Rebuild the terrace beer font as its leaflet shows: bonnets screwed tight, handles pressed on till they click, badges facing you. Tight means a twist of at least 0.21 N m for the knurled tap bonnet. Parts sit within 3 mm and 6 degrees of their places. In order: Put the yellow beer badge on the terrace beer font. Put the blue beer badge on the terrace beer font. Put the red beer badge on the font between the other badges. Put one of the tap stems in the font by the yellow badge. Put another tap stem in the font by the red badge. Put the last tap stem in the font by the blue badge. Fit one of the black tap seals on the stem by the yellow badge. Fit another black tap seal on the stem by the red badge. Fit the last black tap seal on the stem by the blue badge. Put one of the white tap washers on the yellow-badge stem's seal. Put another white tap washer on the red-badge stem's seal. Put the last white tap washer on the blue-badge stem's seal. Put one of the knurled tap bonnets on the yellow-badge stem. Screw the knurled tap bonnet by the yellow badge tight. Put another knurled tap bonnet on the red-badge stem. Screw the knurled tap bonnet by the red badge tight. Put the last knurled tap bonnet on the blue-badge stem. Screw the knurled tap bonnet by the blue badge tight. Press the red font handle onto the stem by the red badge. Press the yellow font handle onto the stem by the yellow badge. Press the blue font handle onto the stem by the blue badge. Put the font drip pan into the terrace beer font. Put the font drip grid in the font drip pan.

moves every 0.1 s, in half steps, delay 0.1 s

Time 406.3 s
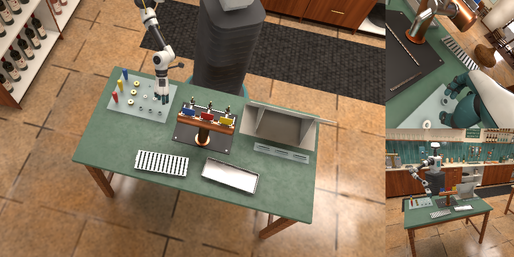C563 R482867489499600497505497400031t515523625i523569625m506570625r490540566l478539560e459791588

R494554530500506500500
R499542515500504500500
R501532503
R502526501
R503518499
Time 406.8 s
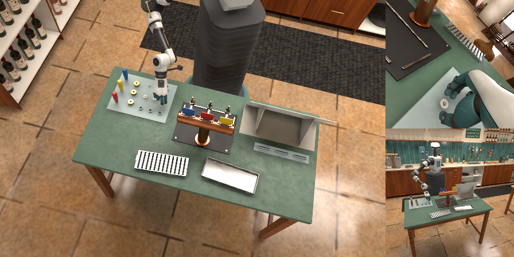C563 R481880494500600496501496400031t515523625i523569625m506570625r490540566l478539560e467804595

hold
R503500499
R502498501
hold
Rt500506500i500496500m500496500
hold
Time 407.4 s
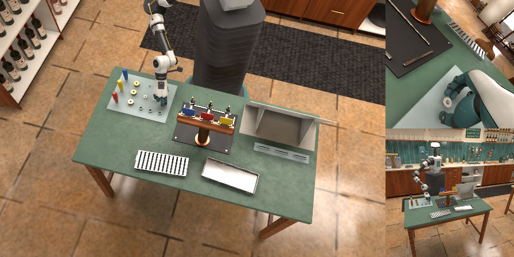C563 R481882495500600497501497400030t515524625i523569625m506569625r490540566l478539560e468806595

R503500499m500496500
R503498499t500505499i500496500m500496500
Rt501505499i500496500m500496500
Rt501504500i500496500m500496500
Rt501503500i500499500m500499500r500500499l501500499
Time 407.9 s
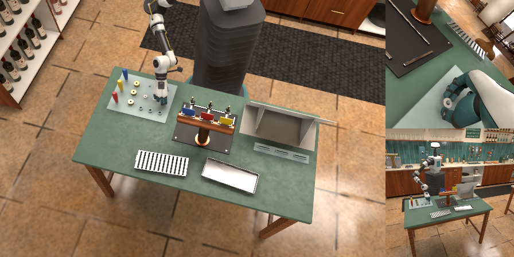C563 R481882494500600497501497400016t515532624i523563625m506563625r490540566l478539560e468806595

Rt501506498i500498499m500498499r500500497l501500497
Rt501507498
Rt500508498i500496499m500496499r500500497
Rr500500497l501500497
R503498499
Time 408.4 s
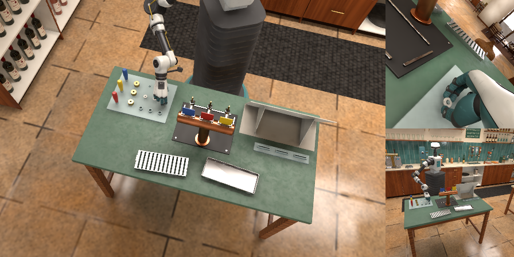C563 R481882494500600496501496400013t515534624i524562625m506562625r491540563l479539556e468806595

R503498497i499496499r500500497
Rr499500497l500500498
hold
Rr500501497l500501498
hold
R502488501
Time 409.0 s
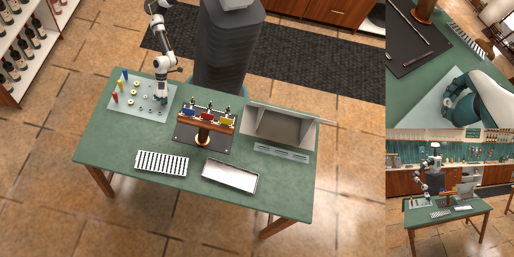C563 R481882494500600496501496400013t515534624i524562625m506562625r490541558l479540553e468806595

R503474499r499501499l500501499
R508452490500498500500
R512430477500496500500
R521416463500496500500r500501499l500501499
R530410449500494500500
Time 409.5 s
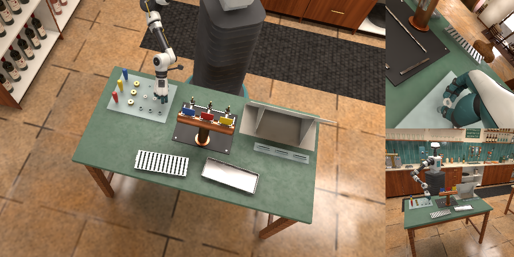C563 R482871491500600496503496400013t515534624i524562625m506562625r490542557l479541552e460793588

R536410445500494500500
R539408443498494499500
R540408444498494499500
R542410447498494499500
R545410448498492499500
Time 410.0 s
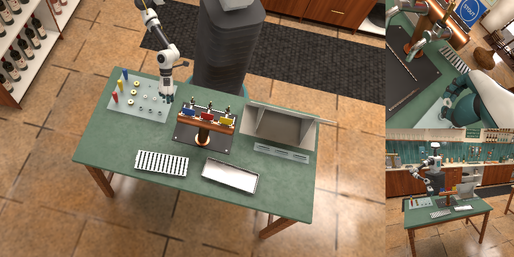C563 R492848477500600495508495400013t515534624i524562625m506562625r490542556l478542551e459788576

R547412449498492499500
R551410450498494499500
R554412453499494502500
R556412454499494502500
R557412456500494500500
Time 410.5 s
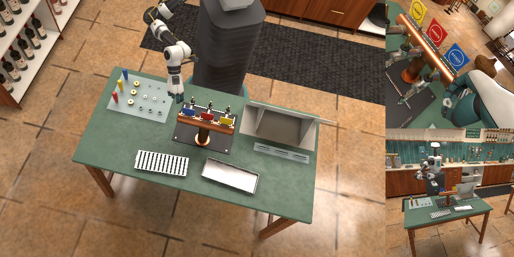C563 R504825464501600494514494401013t515534624i524562625m506562625r490542556l478542551e477806560

R561412460500494500500
R564414463499494502500
R569414467499492502500
R571418472500492500500
R574420475500494500500
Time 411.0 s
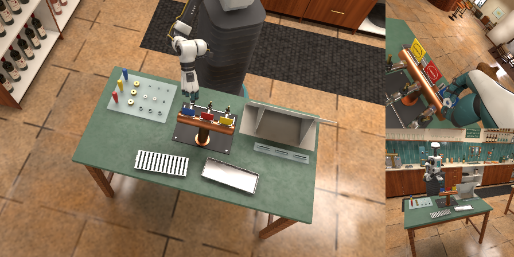C563 R520803453501600494521494402013t515534624i524562625m506562625r490542556l478542551e507809536

R581422479502494501500
R590432485501494503500
R597446489499492502500
R601472497502492501500
R600500505502494501500
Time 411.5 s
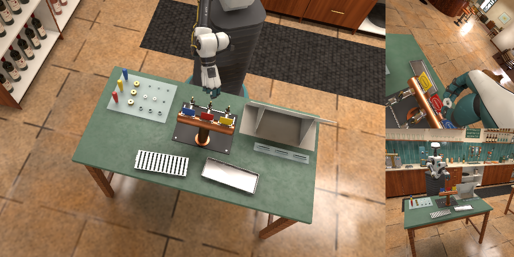C563 R543787448501600495527495404013t515534624i524562625m506562625r490542556l478542551e537800523

R585540510502494501500
R566572512499492502500
R544592509500492500500
R523594506500494500500
R513584506500494500500
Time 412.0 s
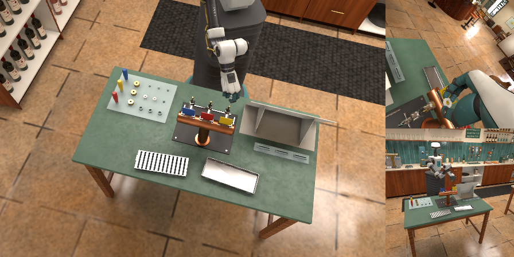C563 R560800450501600496533496406013t515534624i524562625m506562625r490542556l478542551e549807530

R507564505
R503540503
R503530503
R501516503
hold
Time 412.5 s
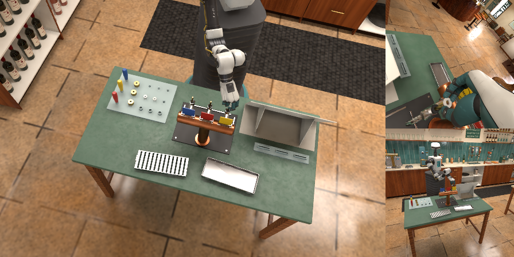C563 R562817450501600497535497406013t515534624i524562625m506562625r490542556l478542551e548816538

hold
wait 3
R502494505
hold
R502496505
hold
